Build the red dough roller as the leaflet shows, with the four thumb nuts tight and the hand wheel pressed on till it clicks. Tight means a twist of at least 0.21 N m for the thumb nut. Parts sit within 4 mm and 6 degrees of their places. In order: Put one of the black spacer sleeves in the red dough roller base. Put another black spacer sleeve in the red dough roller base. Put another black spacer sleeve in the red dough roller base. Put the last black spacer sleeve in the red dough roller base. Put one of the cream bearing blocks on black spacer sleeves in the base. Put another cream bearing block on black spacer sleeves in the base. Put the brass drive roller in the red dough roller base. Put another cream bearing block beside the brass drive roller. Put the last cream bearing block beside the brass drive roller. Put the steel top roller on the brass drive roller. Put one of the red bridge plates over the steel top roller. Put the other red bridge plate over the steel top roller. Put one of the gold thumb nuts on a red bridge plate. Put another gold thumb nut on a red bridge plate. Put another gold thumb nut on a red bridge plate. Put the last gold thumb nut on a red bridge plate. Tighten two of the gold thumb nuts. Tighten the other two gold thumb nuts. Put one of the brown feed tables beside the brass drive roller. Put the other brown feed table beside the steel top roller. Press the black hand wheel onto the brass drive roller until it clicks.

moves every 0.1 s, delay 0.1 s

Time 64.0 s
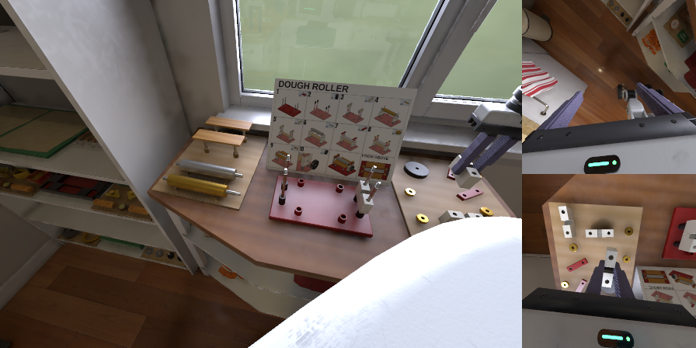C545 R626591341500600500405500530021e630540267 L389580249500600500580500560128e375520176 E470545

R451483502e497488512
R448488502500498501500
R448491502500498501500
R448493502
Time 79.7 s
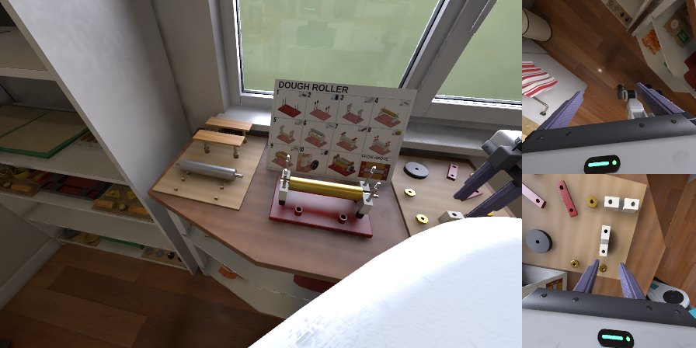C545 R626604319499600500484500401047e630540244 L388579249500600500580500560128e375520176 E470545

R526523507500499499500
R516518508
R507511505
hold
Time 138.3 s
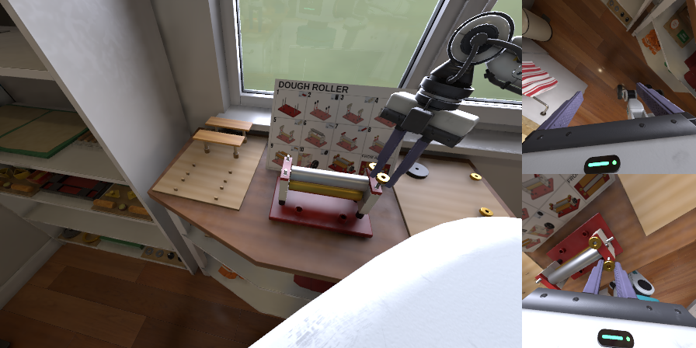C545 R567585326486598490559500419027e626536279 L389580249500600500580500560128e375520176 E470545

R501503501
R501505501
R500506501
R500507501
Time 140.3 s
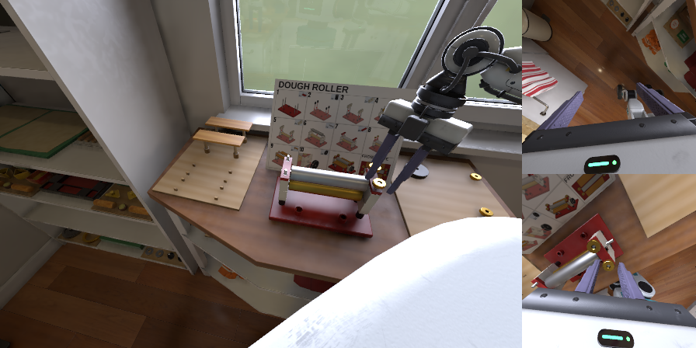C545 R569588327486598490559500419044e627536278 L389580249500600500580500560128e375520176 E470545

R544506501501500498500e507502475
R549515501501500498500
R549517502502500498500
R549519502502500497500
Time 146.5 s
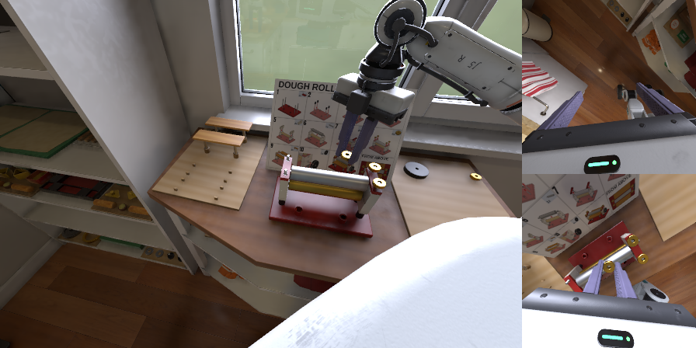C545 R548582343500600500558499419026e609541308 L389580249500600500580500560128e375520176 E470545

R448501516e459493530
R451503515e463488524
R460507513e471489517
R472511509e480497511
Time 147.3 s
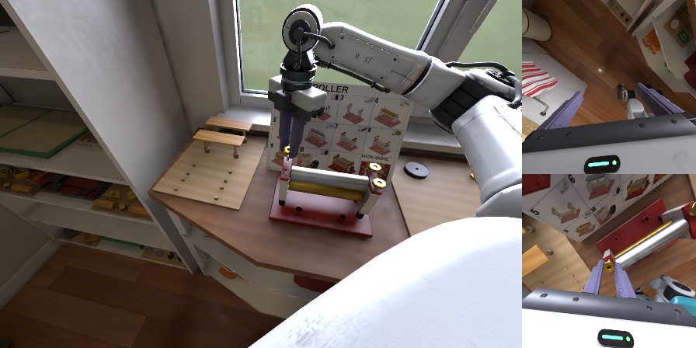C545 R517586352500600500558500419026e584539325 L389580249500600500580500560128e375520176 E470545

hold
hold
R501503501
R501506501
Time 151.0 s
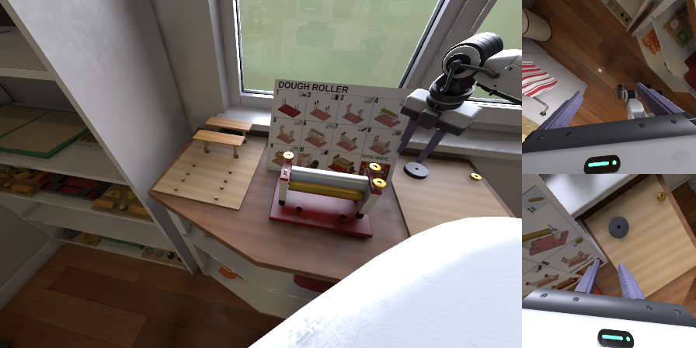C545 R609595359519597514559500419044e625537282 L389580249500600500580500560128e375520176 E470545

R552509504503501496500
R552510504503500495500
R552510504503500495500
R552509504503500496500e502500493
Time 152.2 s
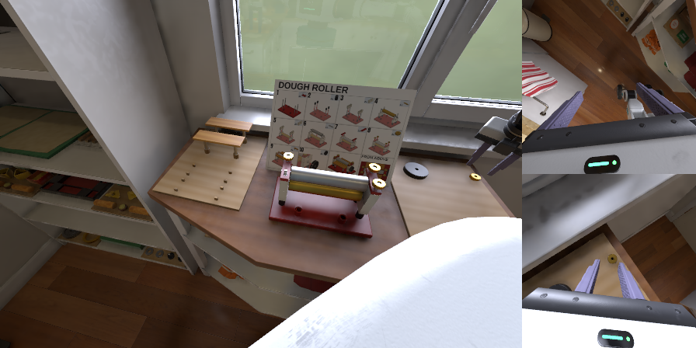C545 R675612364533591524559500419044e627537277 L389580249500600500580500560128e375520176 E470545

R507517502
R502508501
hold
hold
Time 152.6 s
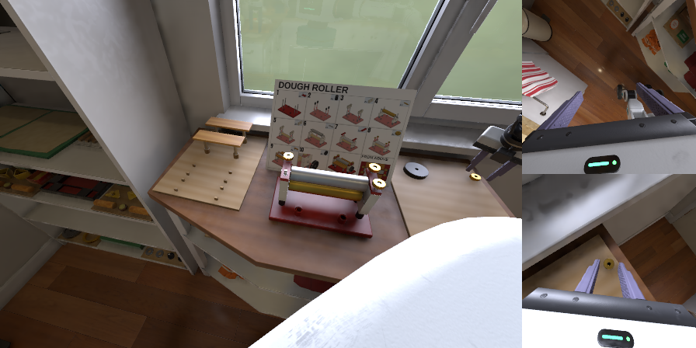C545 R679618364534591525559500419044e626538281 L389580249500600500580500560128e375520176 E470545

R502507501
R505513502
R505514503
R504511503
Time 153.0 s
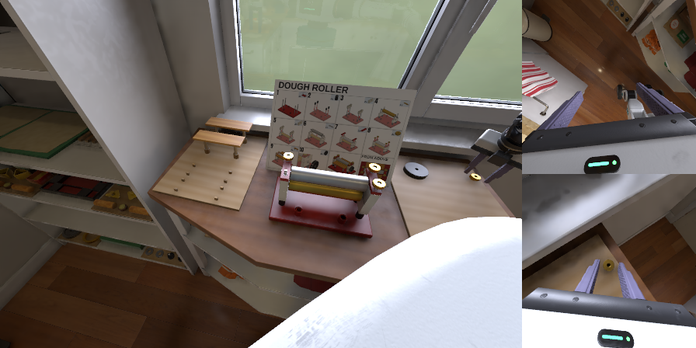C545 R680621365534591525559500419044e625538283 L389580249500600500580500560128e375520176 E470545

R502505502
R501501500
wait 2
R500500500500500500460
R500500500500500500460
R500500500500500500460
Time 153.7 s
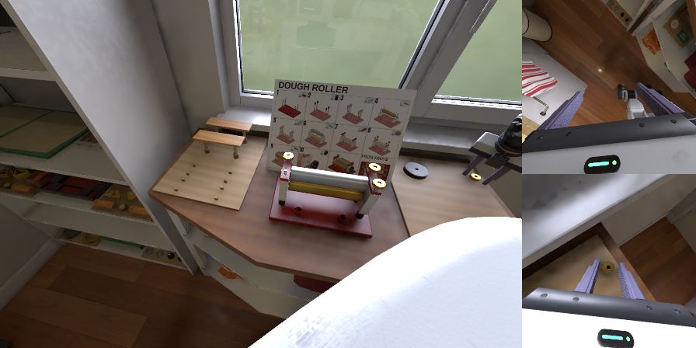C545 R681624365534591525559500419044e624539286 L389580249500600500580500560128e375520176 E470545

hold
R500500500500500500471
hold
R497492499
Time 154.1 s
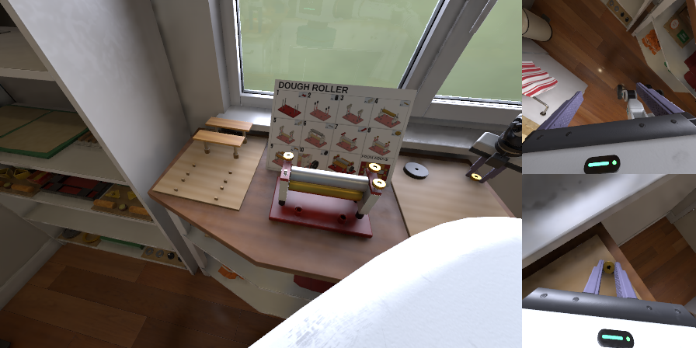C545 R681624365535591525559500419026e624539286 L389580249500600500580500560128e375520176 E470545

R493477496e508498482
R489463491e510497473
R485455488
R483451487
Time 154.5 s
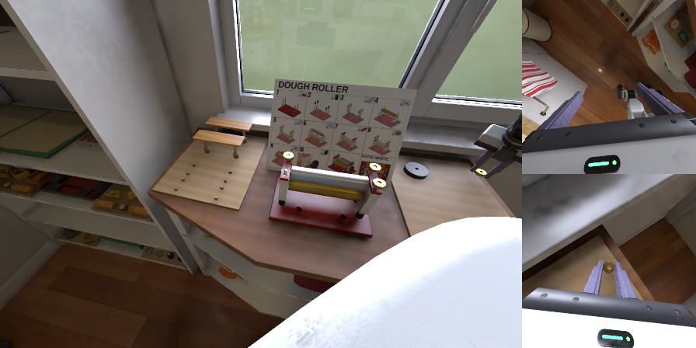C545 R677612363535590525559500419026e628537275 L389580249500600500580500560128e375520176 E470545

R481451487
R475454486
R469459486e503495481
R461467488e502498485
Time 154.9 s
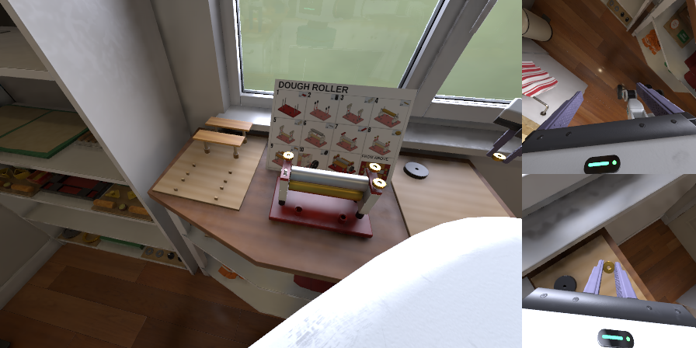C545 R669593358535590525559500419026e629534267 L389580249500600500580500560128e375520176 E470545

R454475490e501496490
R450483491e501498492
R447491492
R445498493
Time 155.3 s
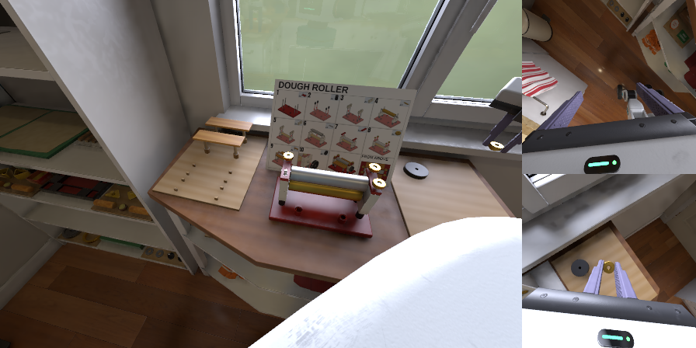C545 R647581352535590525559500419026e630533262 L389580249500600500580500560128e375520176 E470545

R444502494
R444503494e498502513
R444504494e498504516
R444504495e497504521
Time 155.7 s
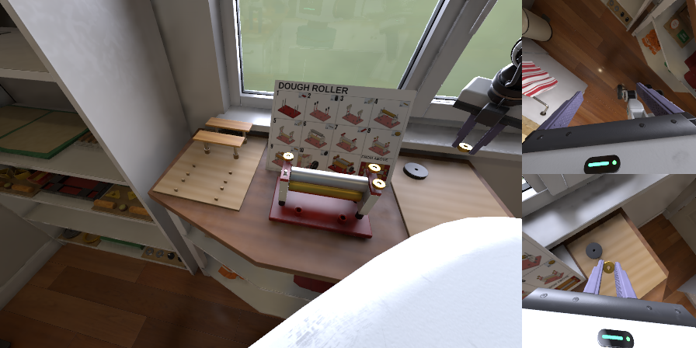C545 R623580350535590525558500419026e629532266 L389580249500600500580500560128e375520176 E470545

R443504495e495504527
R444504494e492505532
R445503495e490506535
R445503494
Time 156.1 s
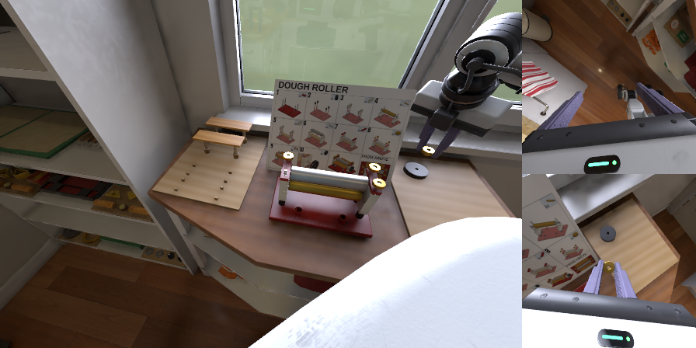C545 R599581347535590525558500419026e626535280 L389580249500600500580500560128e375520176 E470545

R445503494
R455502496
R471502497
R483501498
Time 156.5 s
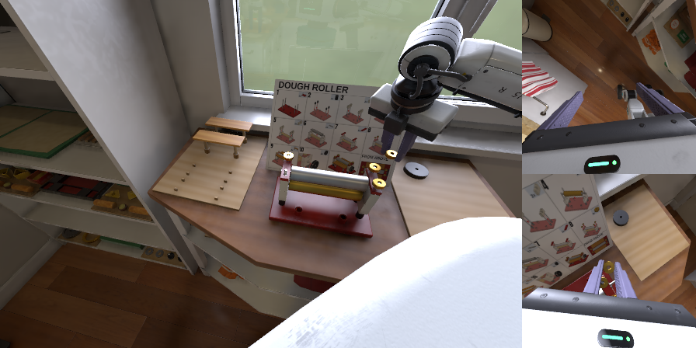C545 R580582346535590525558500419026e620537293 L389580249500600500580500560128e375520176 E470545

R487501498
R486501499
R486501499e493499510 Le501500500
R486500499e492496509
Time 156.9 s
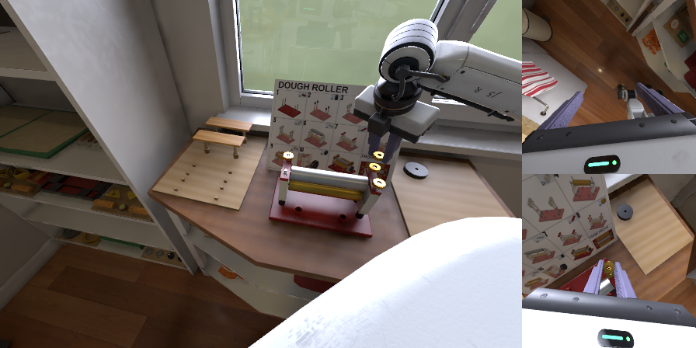C545 R573583345534591525559500419026e616538299 L389580249500600500580500560128e375520176 E470545

R486499499e492495509
R476502497e485492517 Le500500500
R459503496e472487529
R448501495
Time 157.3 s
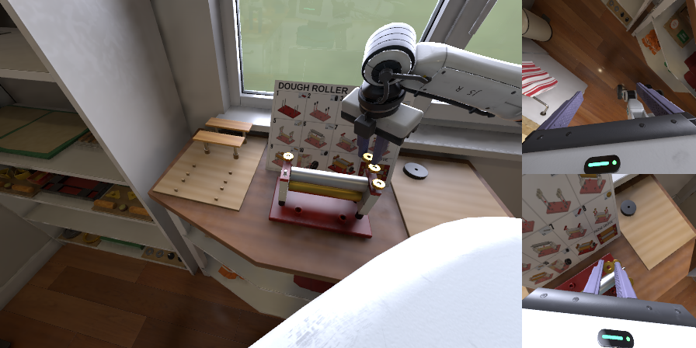C545 R562584344535591525558500419026e608534309 L388580249500600500580500560128e375520176 E470545

R445501494e455484535
R445503494e455477529
R446502495e452471523
R447502495e451469517
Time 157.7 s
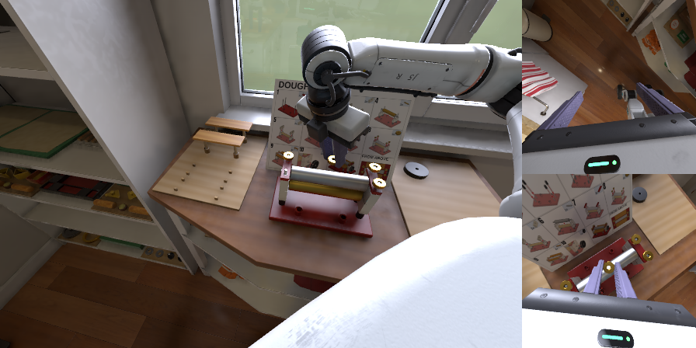C545 R541584342535590524558499419026e592528320 L388580249500600500580500560128e375520176 E470545

R450502495e452468510
R458501495e459474505
R468501496
R480501498
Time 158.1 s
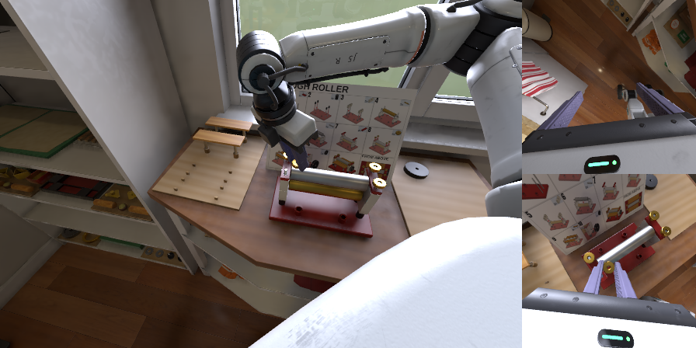C545 R520585340535590525558499419026e571514325 L389580249500600500580500560128e375520176 E470545

hold
hold
hold
hold
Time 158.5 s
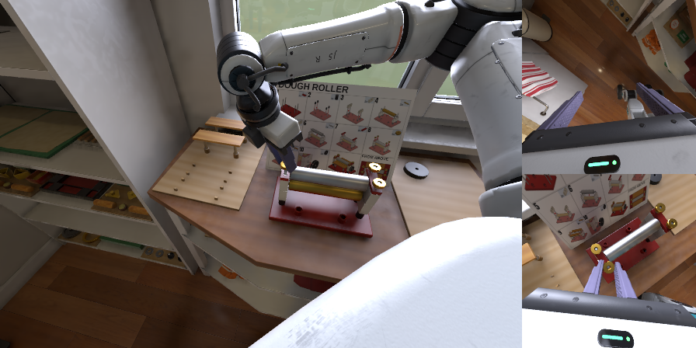C545 R515585339534591525558500419026e566514326 L389580249500600500580500560128e375520176 E470545

R500502501
R501505501
R501506501501500499500
R500506500
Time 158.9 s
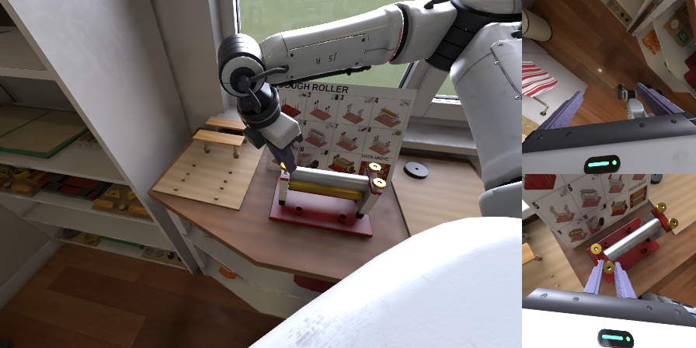C545 R515586340535591525558500419026e566515326 L389580249500600500580500560128e375520176 E470545

R500507500500500500500
R500508500
R500506500
R500502500
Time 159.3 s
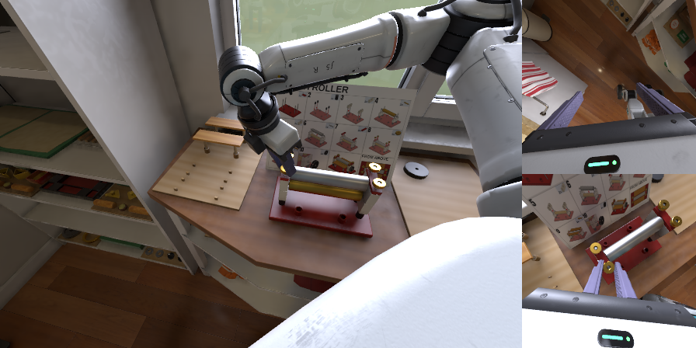C545 R515589340535590525559500419026e565516327 L389580249500600500580500560128e375520176 E470545

hold
hold
R500501500500500500510
R500501500500500500509
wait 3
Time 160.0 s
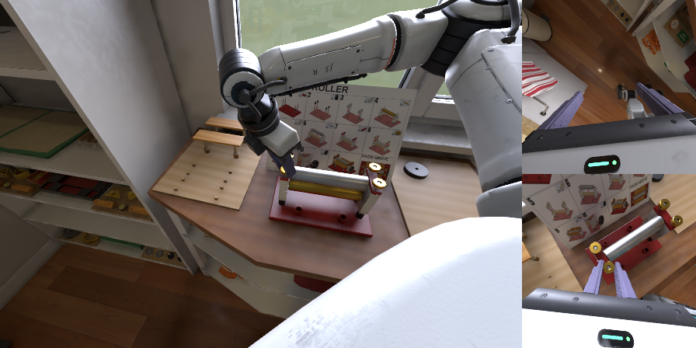C545 R515590340535590525559500419035e566516327 L389580249500600500580500560128e375520176 E470545

hold
R502493500500500501500
R506481499499500502500
R512478497496499505500
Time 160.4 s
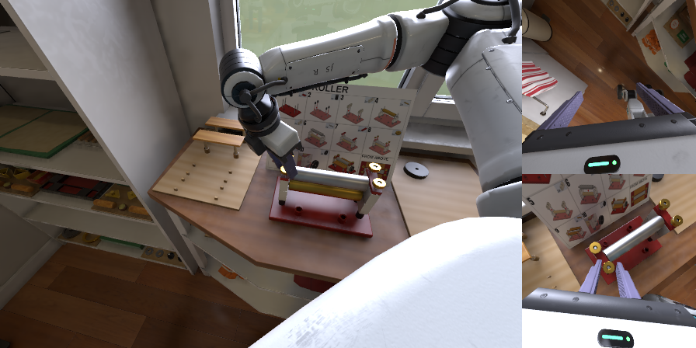C545 R516589340535590525559500419035e566516327 L389580249500600500580500560128e375520176 E470545

R518484494492497510500
R523492493490497513500
R525496493490497513500
R524497493490497512500
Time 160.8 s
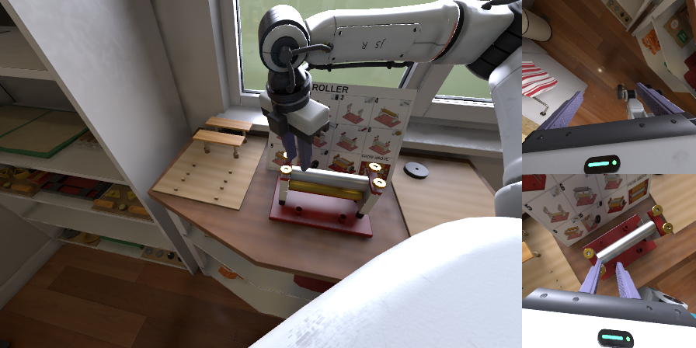C545 R524581337518597515562500421035e589519320 L388580249500600500580500560128e375520176 E470545

R522497493490498511500
R520498494492498509500
R518499495494498506500
R513499496496499503500
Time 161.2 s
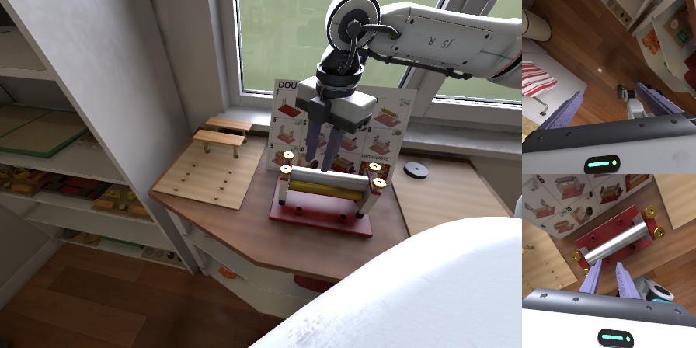C545 R533580334503600503564501423035e602525313 L389580249500600500580500560128e375520176 E470545

hold
R501500500500500500500
hold
hold
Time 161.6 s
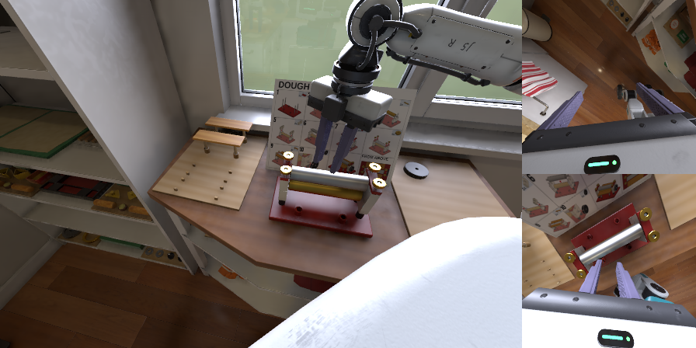C545 R536580333500600500565500424035e606528310 L389580249500600500580500560128e375520176 E470545

B500500497
B500500491
B500500481
B500500471
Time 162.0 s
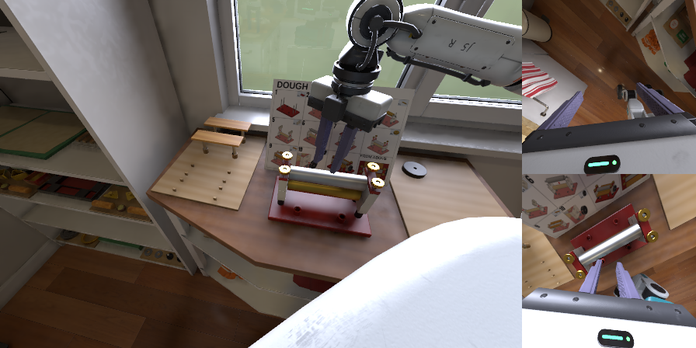C545 R536580333500600500565500424035e606528310 L389580249500600500580500560128e375520176 E470545

R501500500 L501500501 B500500461
B500500453
R501500500 B500500445
B500500439
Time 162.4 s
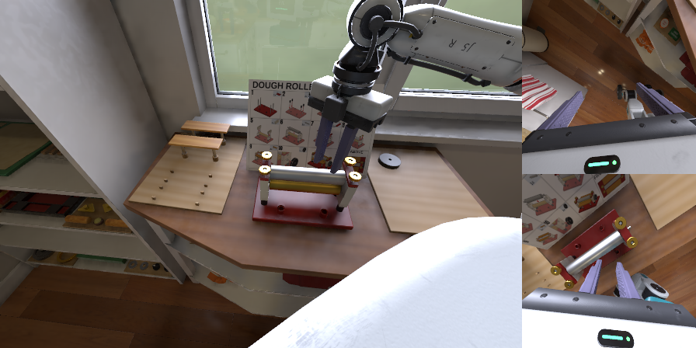C545 R536580333500600500565500424035e608528307 L389580250500600500580500560128e374520179 E470545

R501500500500501500500 L500500501 B500500433
B500500428
B500500424
B500500422
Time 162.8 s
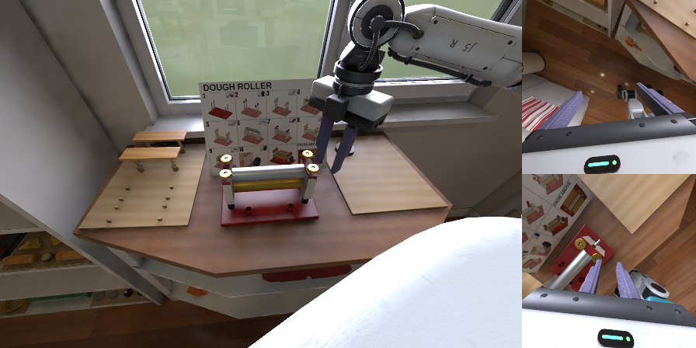C545 R537580333500600500564500423035e609528306 L389580250500600500580500560128e374520180 E470545

B500500421
B500500421
B500500423
B500500426
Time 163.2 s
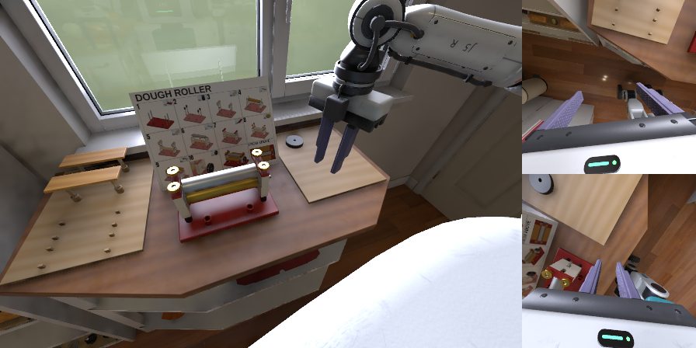C545 R537580333500600500564500423035e609528306 L389580250500600500580500560128e374520180 E470545

B500500430
B500500435
B500500442
B500500450
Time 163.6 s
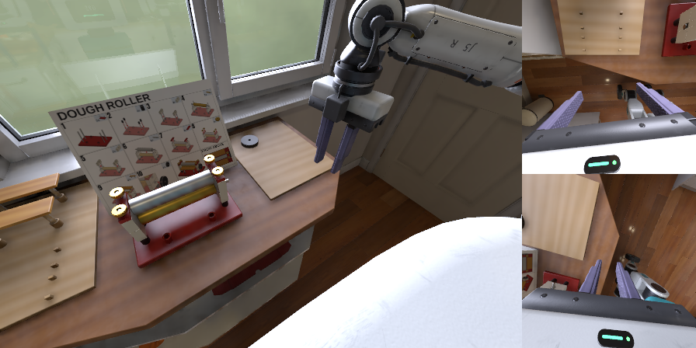C545 R537580333500600500564500423035e606528309 L389580250500600500580500560128e375520176 E470545

L500500499 B500500458
B500500466
R499500500 B500500476
B500500486
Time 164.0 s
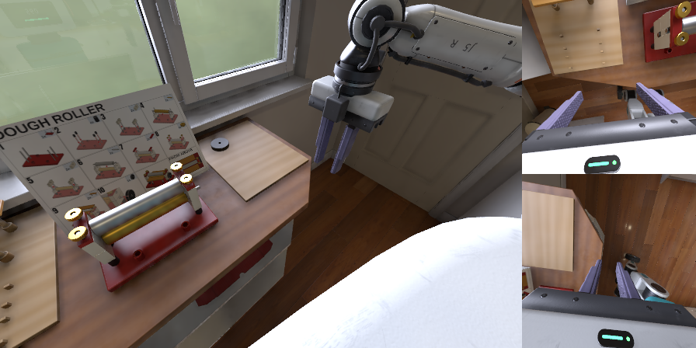C545 R537580333500600500564500423035e606528309 L389580250500600500580500560128e375520176 E470545

R499500500 L499500499
R499500500500499500500
hold
hold
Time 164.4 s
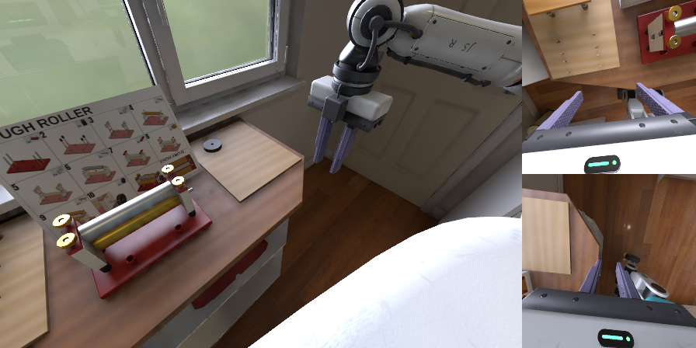C545 R536580334500600500565500424035e606528310 L389580249500600500580500560128e375520176 E470545

R483501499500499500505 L507502515500501500460
R465502498 L515504530500503500460
R452504498500497500500 L519506541500505500460
R447504498500496500500 L521506546500506500500
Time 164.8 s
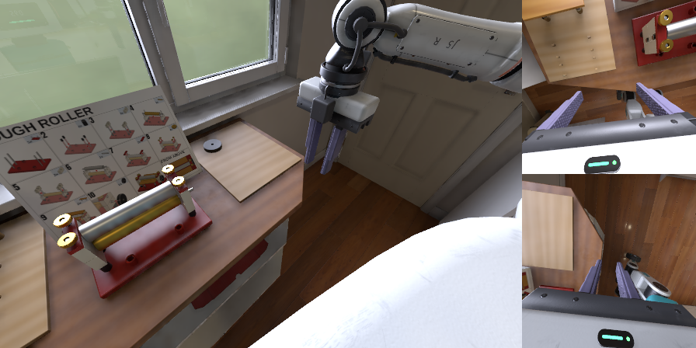C545 R529581333500600500566500425035e600525314 L392581256500600500581500558128e375516183 E470545

R446503497500495500500e453484522 L523506548501507500460e508480552
R445503497500495501500e451486518 L523507549501507500460e510485551
R444503497500495501500e450490515 L522506546501507499471e512491548
R444503497500495501500e448493512 L520506542501506499500
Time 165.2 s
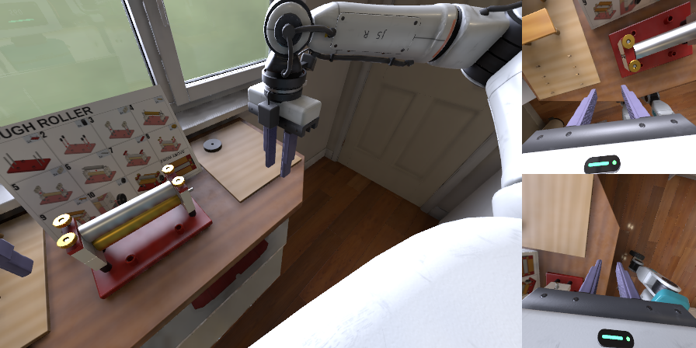C545 R502582332501600500572499430040e573518326 L403584279500600499587501549040e380507211 E470545

R445503497500495501500e448495508 L516504534501504500500
R445503497501495501500 L512503525502503500500
R445504497501495501500 L506501513
R444503497500495501500 L501500504
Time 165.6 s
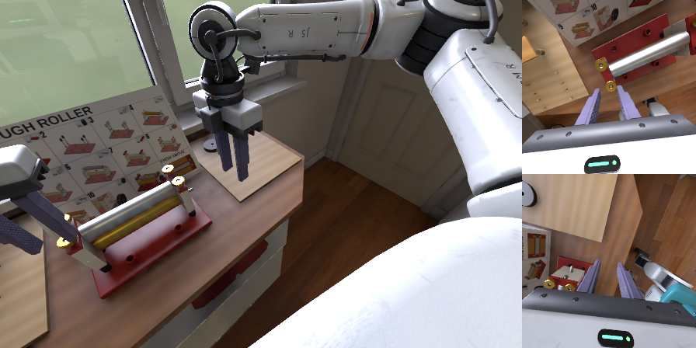C545 R478584330501600500577499436040e549516328 L409586291500600499590500544040e384506222 E470545

R446503498500495501500 L500500501
R451502498501496501500
R461502499501497501500
R472501500
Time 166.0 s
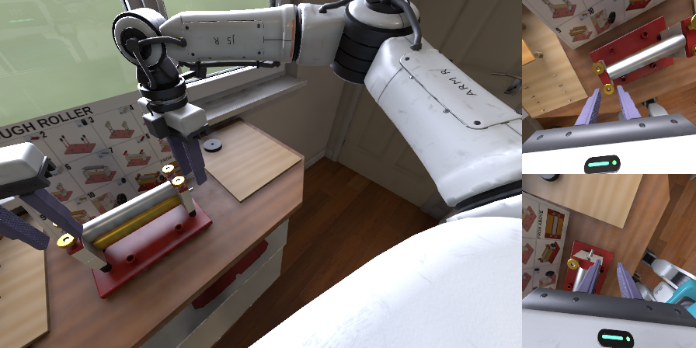C545 R456585329501600499581499441040e528518324 L410586292500600500590500544040e384506222 E470545

R486501500
R496500501
hold
hold
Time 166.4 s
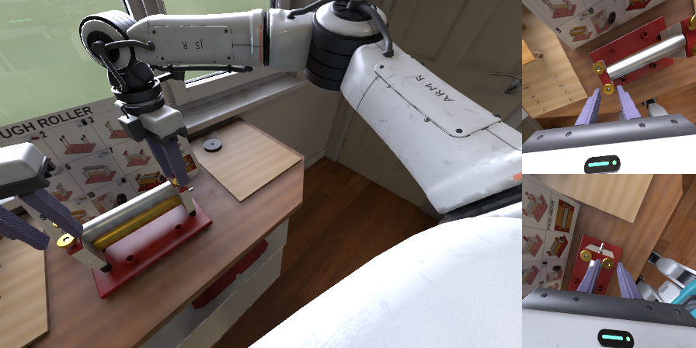C545 R450586329501600500581499442040e525519323 L409586292500600500590500544040e384506222 E470545

R499505501500502501500 L499506501500497500500
R499511501500504501500 L498511501500495500500
R499513501500504500500 L499512501
R500510501 L500510500
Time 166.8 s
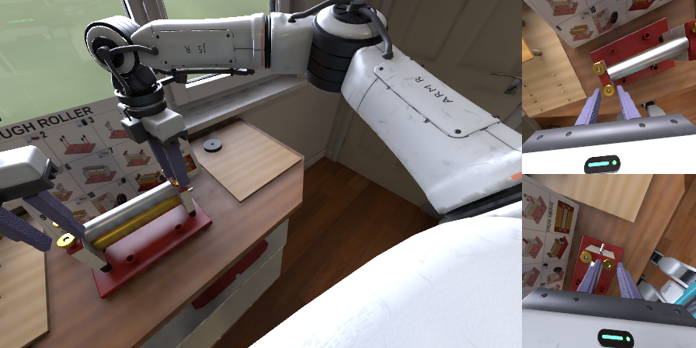C545 R450589329500600500579500439040e525521324 L409589292500600500588500547040e383508223 E470545

R500505500 L500506500
R500502500
hold
hold
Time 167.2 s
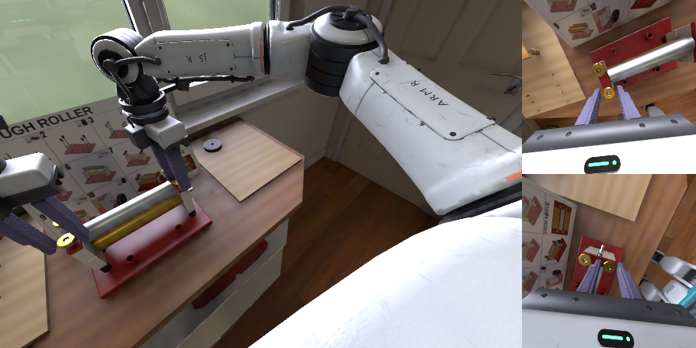C545 R450591329500600500578500438040e525521324 L409591293500600500588500548040e383508223 E470545

R500499500500500500460 L500500500500499500460
hold
hold
hold
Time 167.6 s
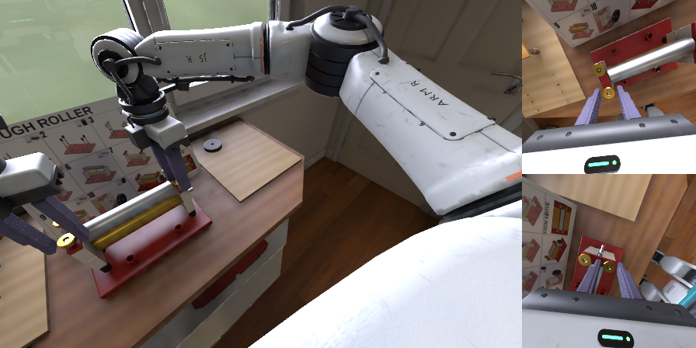C545 R450591329500600500578500438040e525521324 L409591293500600500588500548040e383508223 E470545

hold
hold
R500500500500503500500 L500500500500504500500
R500500500500520500500 L500500500500521500500
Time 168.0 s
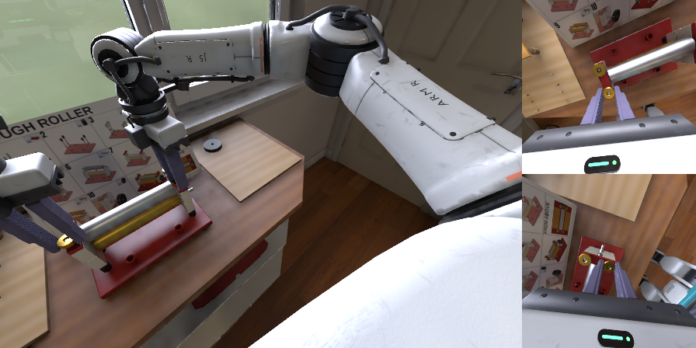C545 R450591329500600500578500438026e525521324 L409591292500600500588500548026e383508223 E470545

R500500500500540500500e500493498 L500500500500540500500e498505500
R500500500500548500500 L500500500500548500500
R500500500500549500500 L500500500500549500500
R500500500500549500500 L500500500500549500500e497506500
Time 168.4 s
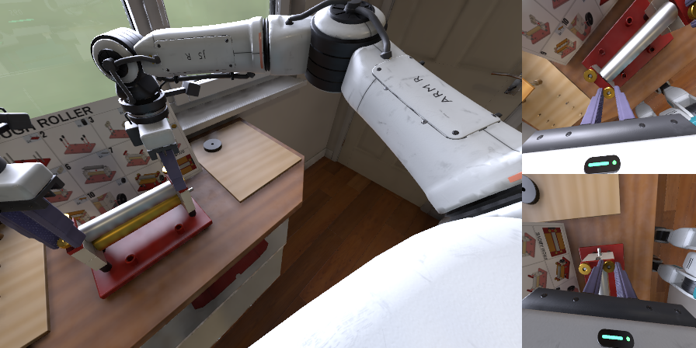C545 R450590329500600500539500408026e525519323 L409591293500600500600500500026e382511223 E470545

R500500500500550500500 L500500500500549500500
R500500500500550500500 L500500500500550500500
R500500500500549500500 L500500500500550500500e498506500
R500501500500549500500 L500500500500549500500
